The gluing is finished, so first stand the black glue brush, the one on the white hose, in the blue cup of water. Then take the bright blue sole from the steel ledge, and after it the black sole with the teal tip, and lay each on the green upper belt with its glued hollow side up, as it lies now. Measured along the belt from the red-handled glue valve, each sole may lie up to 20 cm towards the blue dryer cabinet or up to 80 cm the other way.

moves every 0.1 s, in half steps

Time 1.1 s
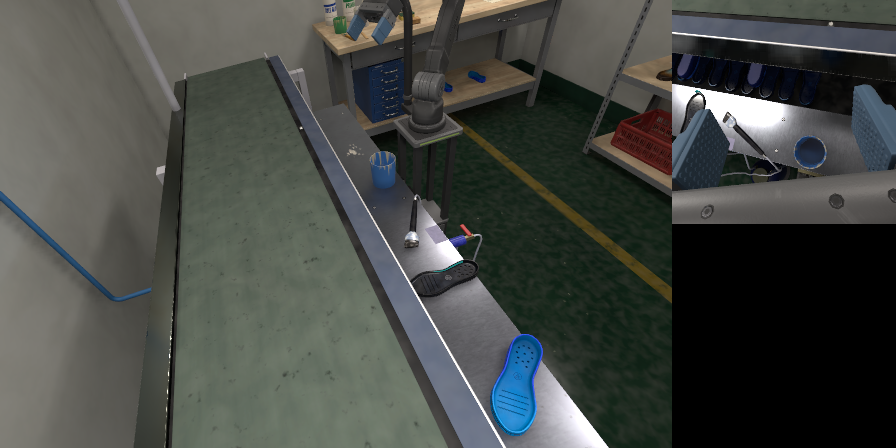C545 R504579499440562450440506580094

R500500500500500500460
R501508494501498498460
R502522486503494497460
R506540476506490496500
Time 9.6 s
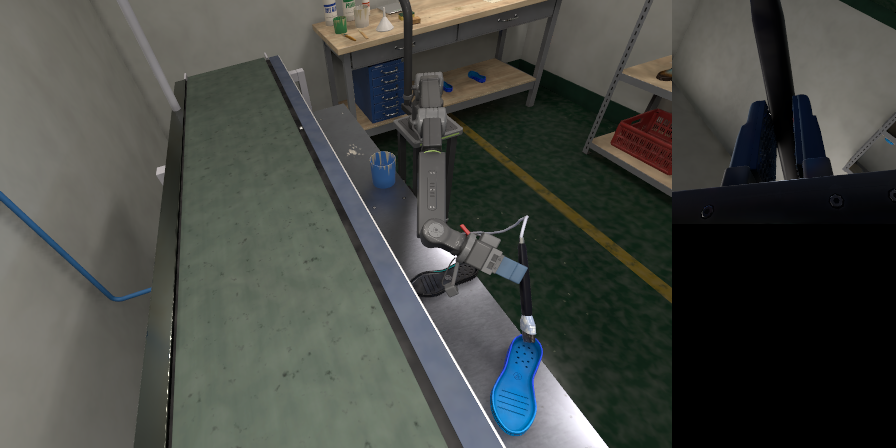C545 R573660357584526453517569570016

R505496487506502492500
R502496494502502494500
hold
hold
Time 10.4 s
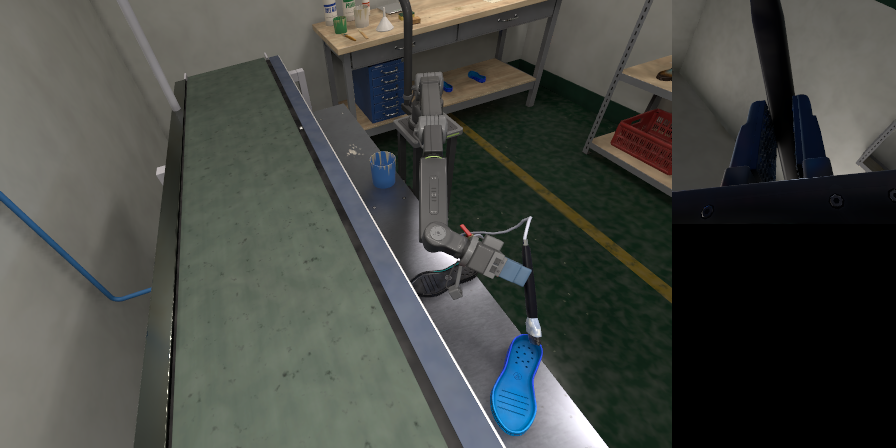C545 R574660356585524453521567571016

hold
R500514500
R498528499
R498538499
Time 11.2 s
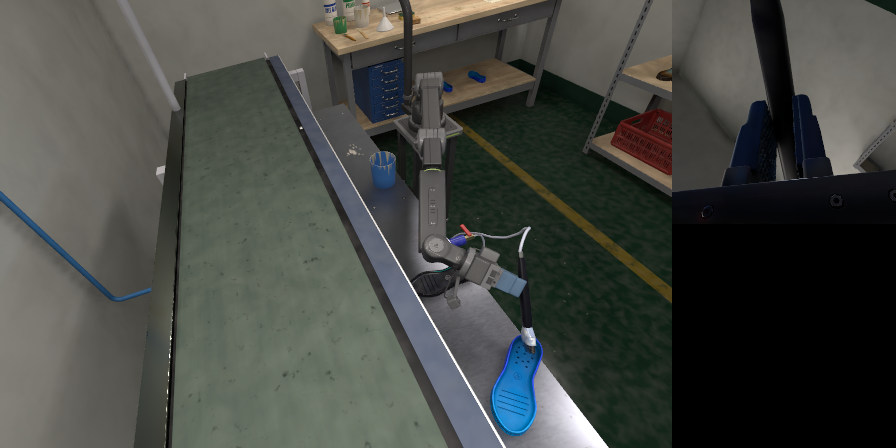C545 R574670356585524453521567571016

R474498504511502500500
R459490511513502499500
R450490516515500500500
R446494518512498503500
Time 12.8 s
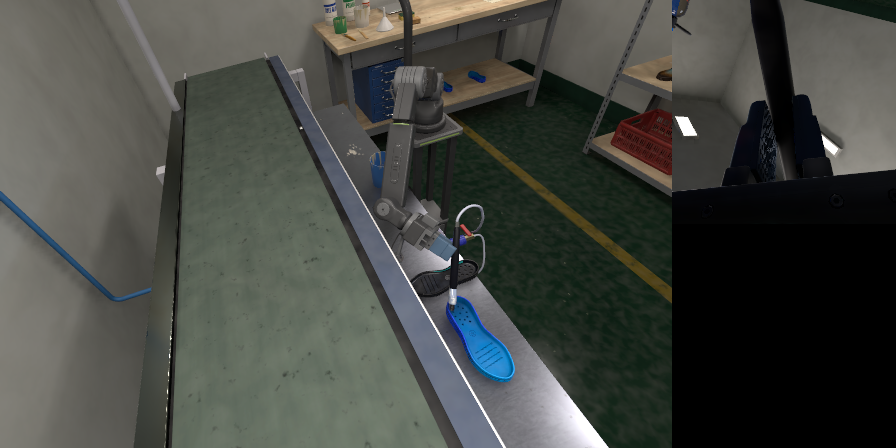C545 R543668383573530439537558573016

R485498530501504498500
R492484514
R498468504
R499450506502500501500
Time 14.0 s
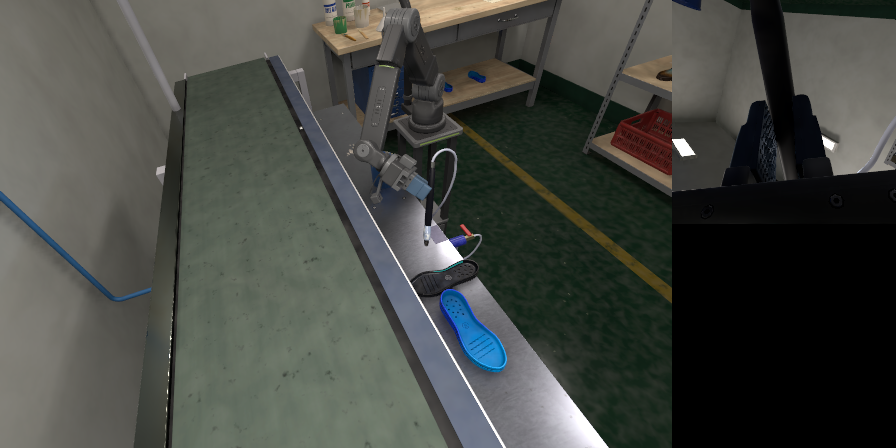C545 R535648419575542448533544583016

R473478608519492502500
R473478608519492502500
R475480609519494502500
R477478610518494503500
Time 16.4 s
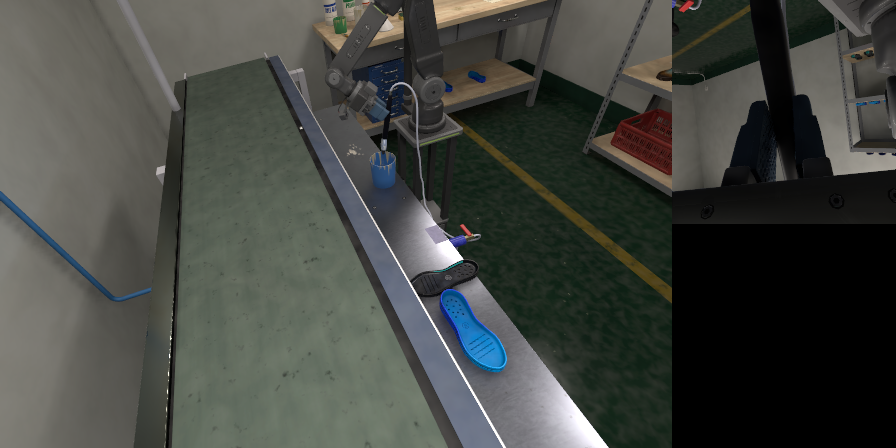C545 R518638502575564482522502598016

R500516500501500503500
R501534498502500505500
R503550497501500509500
R503562497499500513500
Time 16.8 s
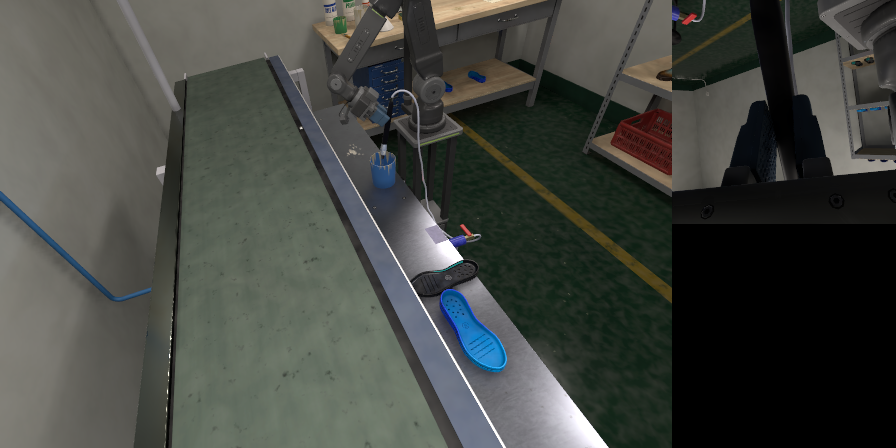C545 R518644502572567483521502598016

R507570499501500513500
R509570499502500516500
R509560499504500517500
R508550501502500516500
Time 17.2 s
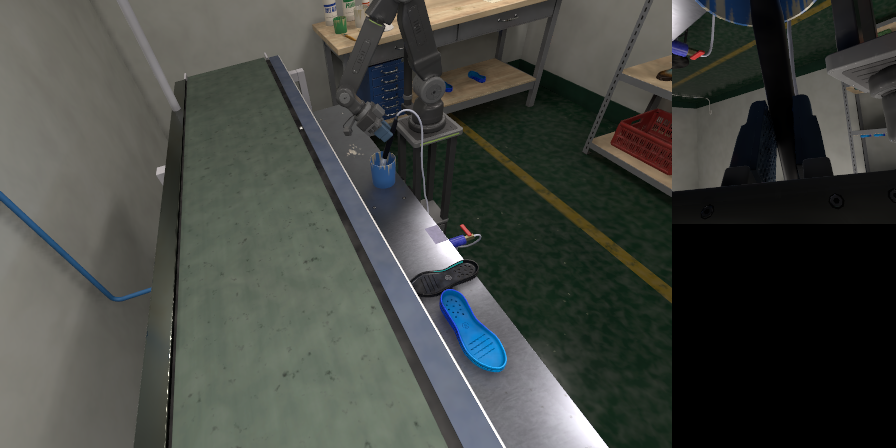C545 R520659502565574483521503598016

R508542501502500516500
R508538501502500516500
R506530501503500514500
R504520500502500510530
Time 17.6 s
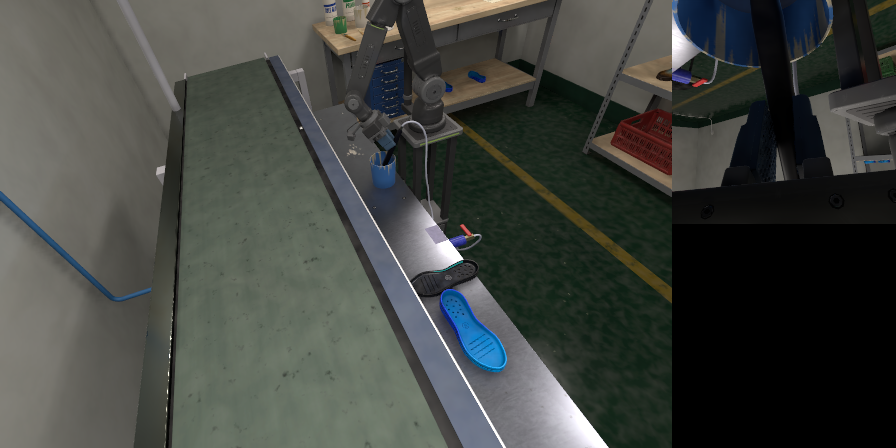C545 R521667502556581485520504598016

R503510499500500504500
hold
R500500500
hold
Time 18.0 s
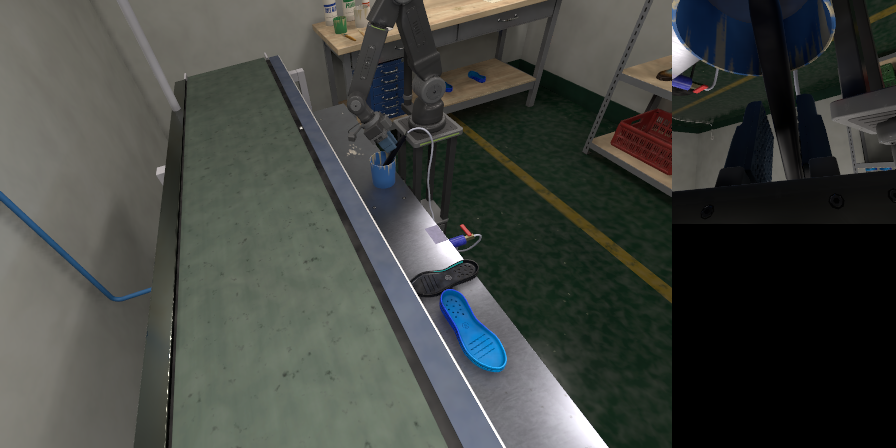C545 R522668502554582485520505598026

hold
hold
hold
R497498501
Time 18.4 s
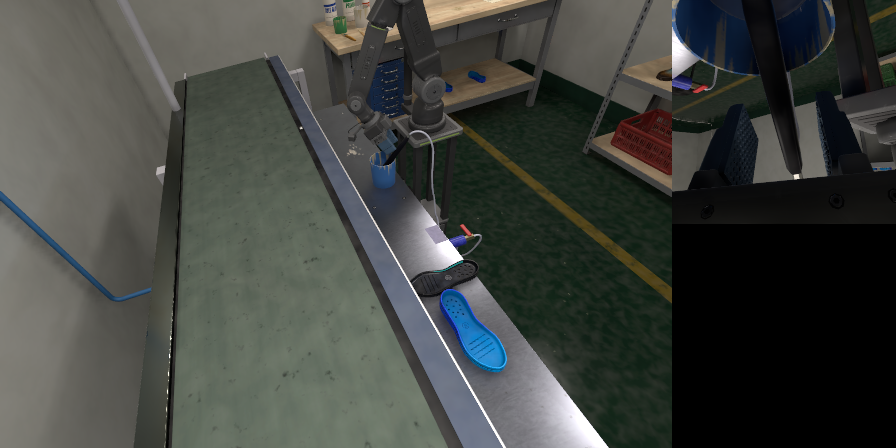C545 R522668502555582485520505598046

R487490499
R475482498499500502540
R462472492497496503540
R458468482496490505540
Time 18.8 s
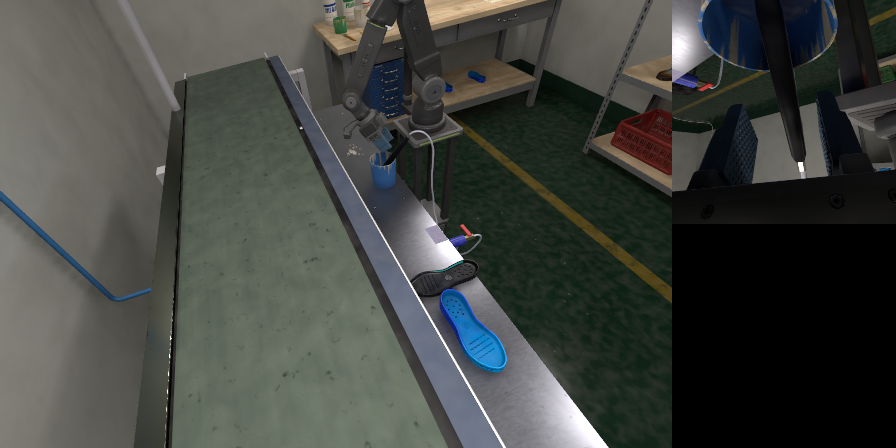C545 R517665501554583484519506598052

R470476463492484508540
R487488444487478510532
R504500430485472511500
R516510422484470513500
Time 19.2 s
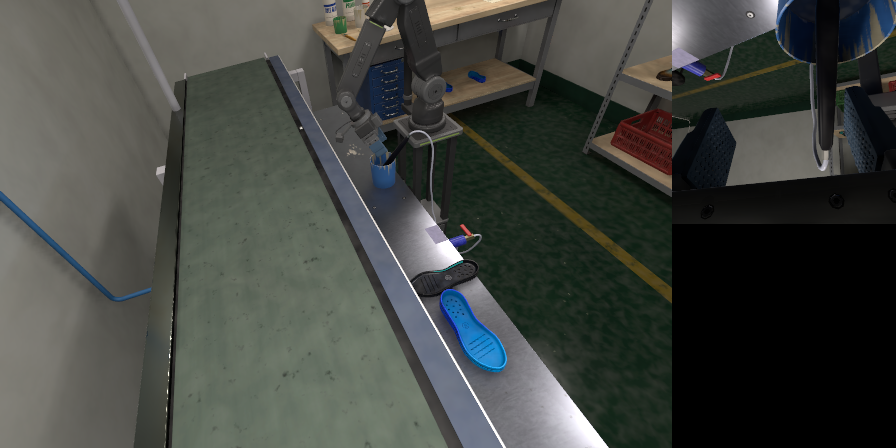C545 R513661492551585486506513599083

R522516418483470514500
R523516416483468514500
R523514416483468514500
R523514416481468514500
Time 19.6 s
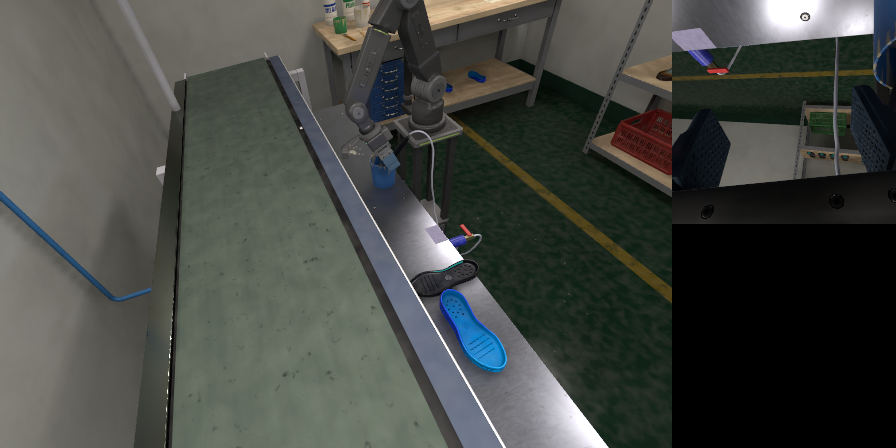C545 R518665473544589487478525594093

R522516414481470514500
R522516414483470514500
R521514411482470516500
R521514411480470516500
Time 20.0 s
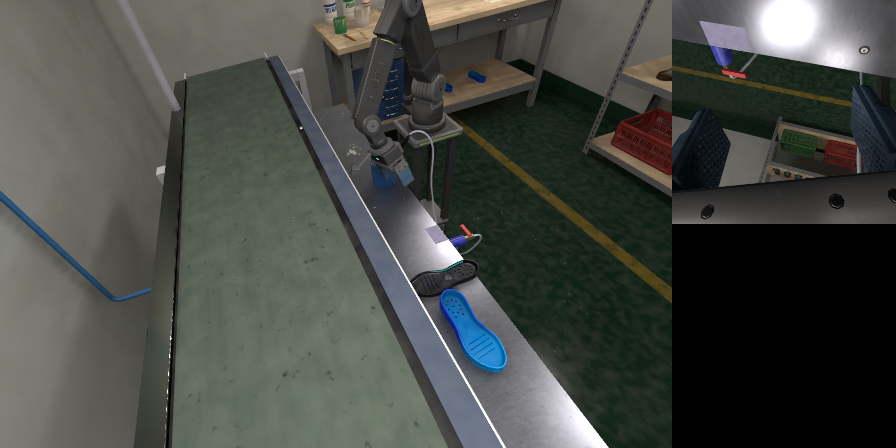C545 R522668454538591485454532583093

R521516411481470514500
R519516410481470514500
R519514410480470516500
R521514411480470516500
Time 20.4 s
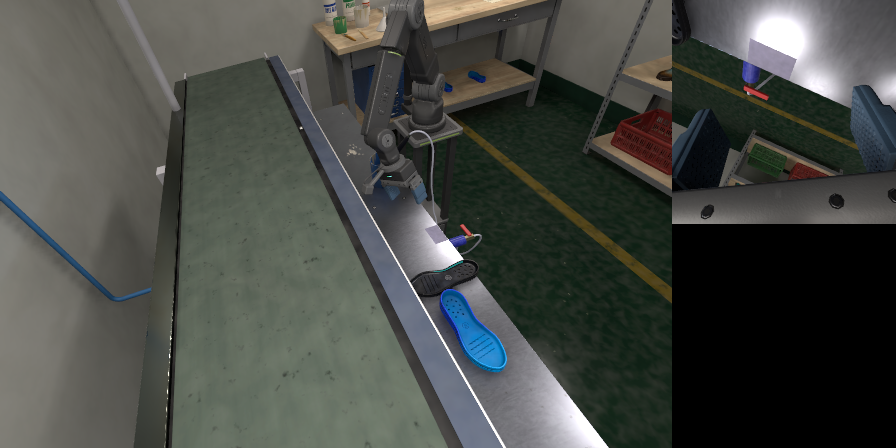C545 R526671435532593481434536565093

R521514411480470516500
R521514411480470516500
R521514411480470516500
R522516412480470516500
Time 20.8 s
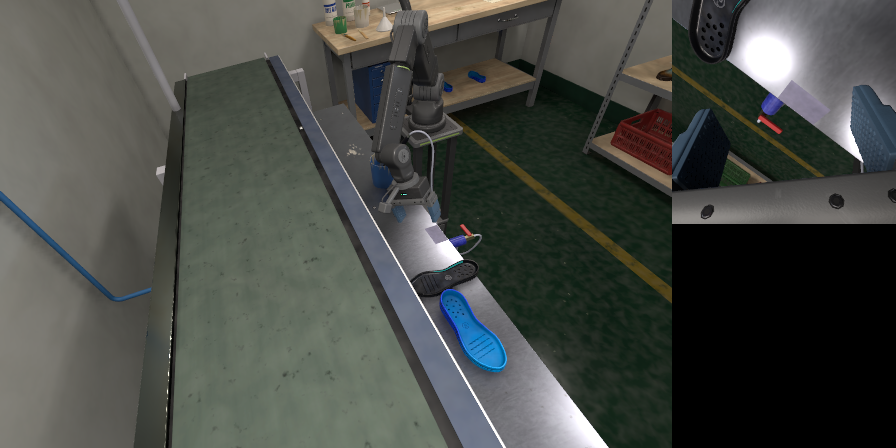C545 R531674416526593475417535543093

R522516412480470516500
R522514412478472515500
R524514413478472515500
R524514413480470516500
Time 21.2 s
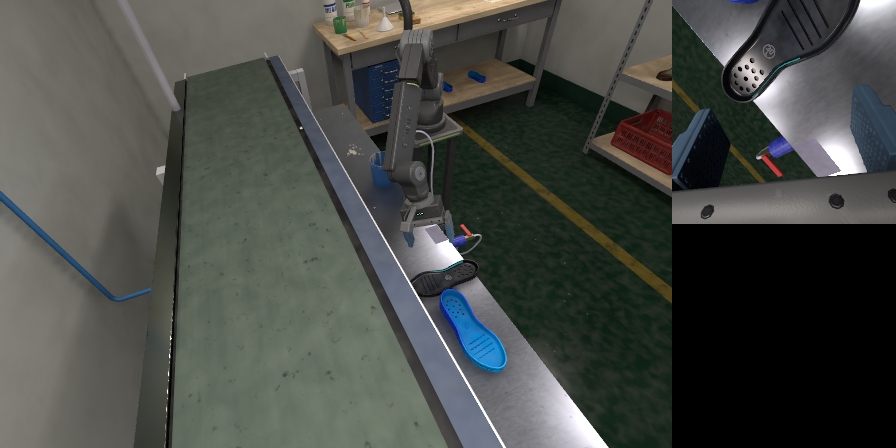C545 R535677400523592468408531523093

R524516413480470516500
R524514413478472515500
R524514413476472516500
R523514414476472516500
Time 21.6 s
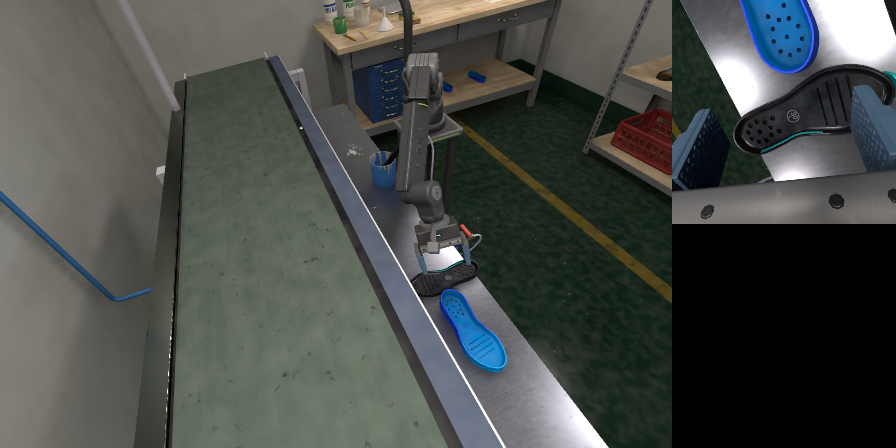C545 R542680379520588458402520495093

R522514418478474517500
R522512422478474515500
R522510433481478514500
R518508447482482512500
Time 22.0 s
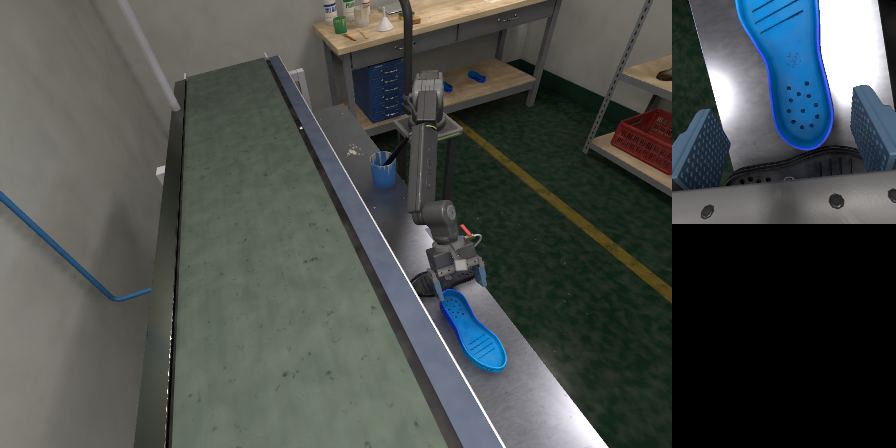C545 R547682363520584449404507474093

R513506464485486509500
R508504477491492505500
R503502488497496503500
hold
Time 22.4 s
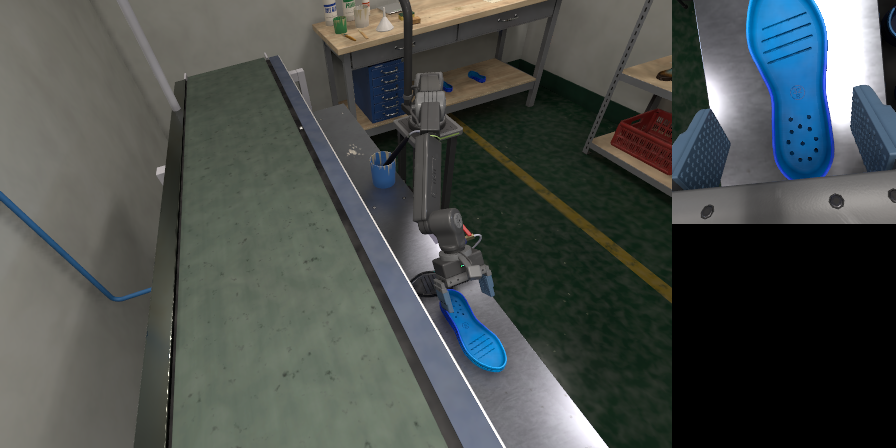C545 R549683358519581445406500467093

hold
R498514495500500500492
R498530488
R498544488500498500500
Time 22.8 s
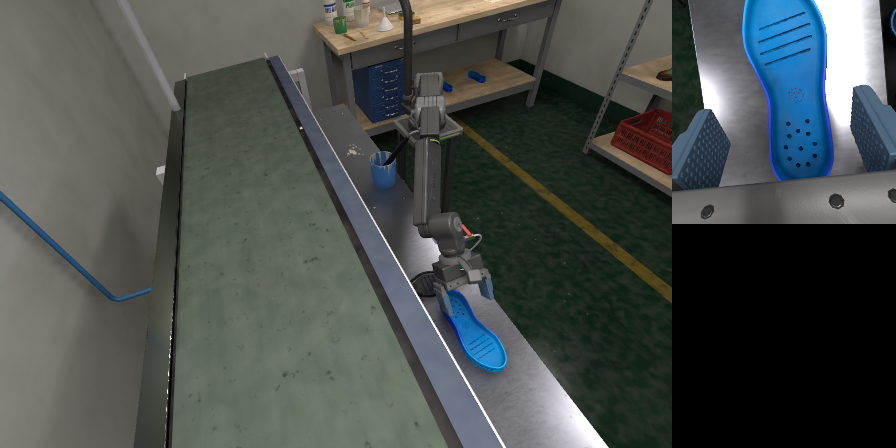C545 R548685357519581445406500467093

R498546488
R498546490
R499540493
R500534496
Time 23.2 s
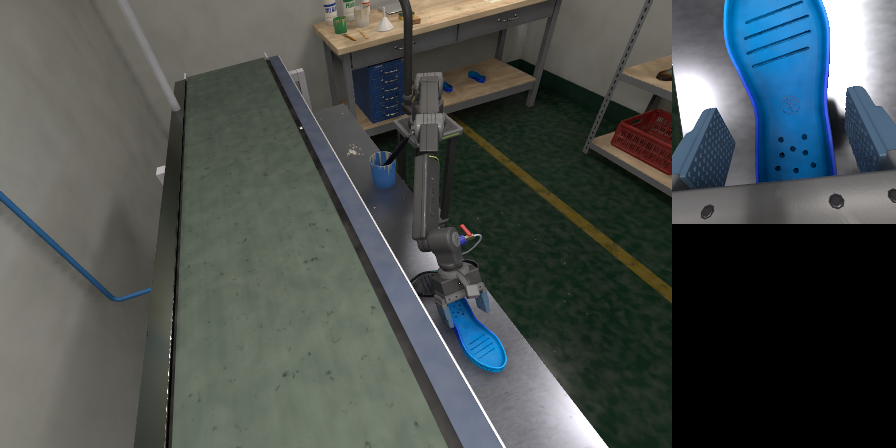C545 R548695355520581445406500466085

R499528497
R500516500
R500506500
hold
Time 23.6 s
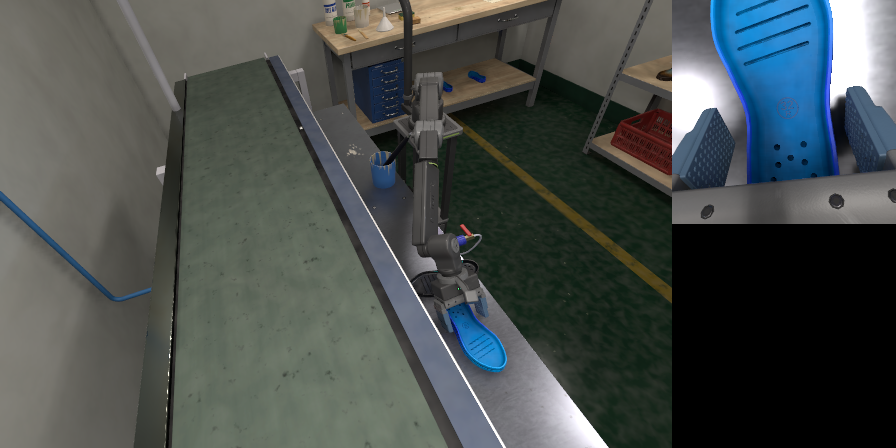C545 R548700354520581445406500466085

R500500500500498500460
R500500500500498500460
R500500500500500500460
hold
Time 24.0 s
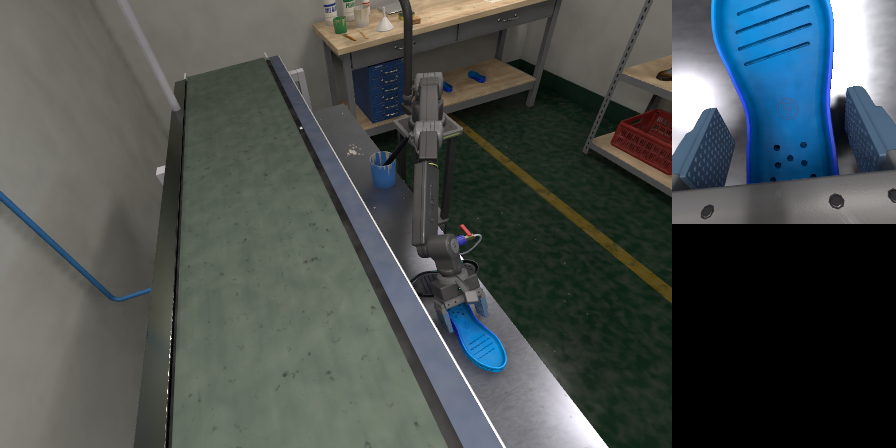C545 R548700354520581445406500465085

hold
R500500500500500500463
hold
hold
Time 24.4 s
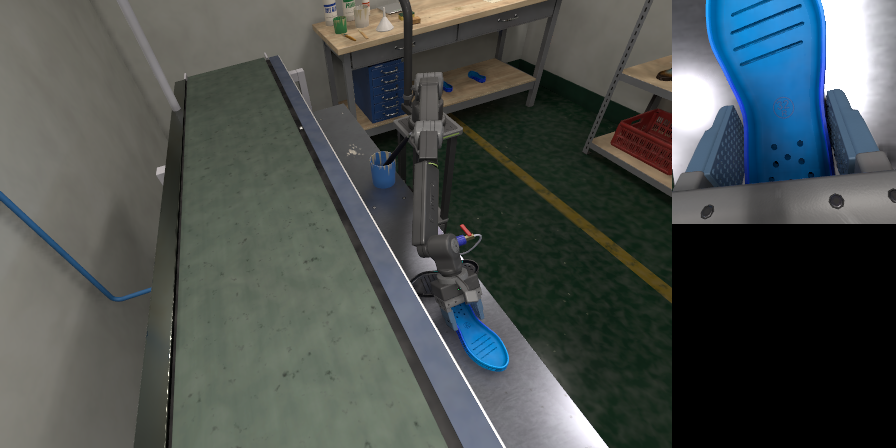C545 R548700354520581445406500466060

R500498500
R499486502
R498470506
R496452509
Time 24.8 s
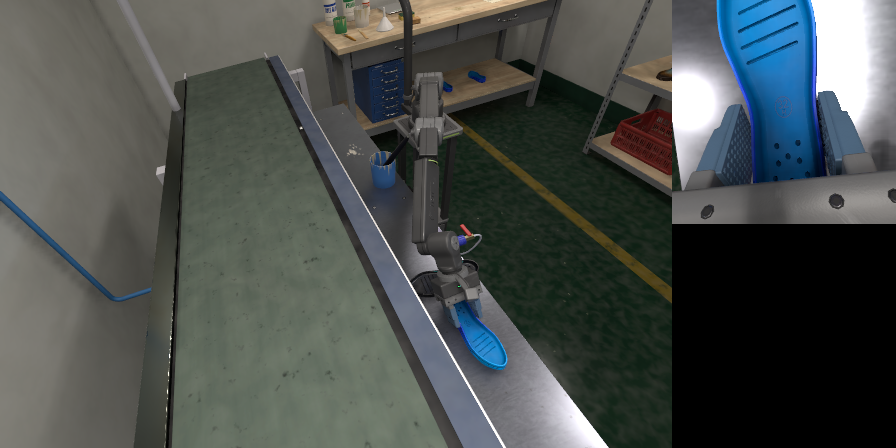C545 R548697355520581445406500466049

R493438512500502500500
R487424516
R482414521500502500500
R479406528500504500500
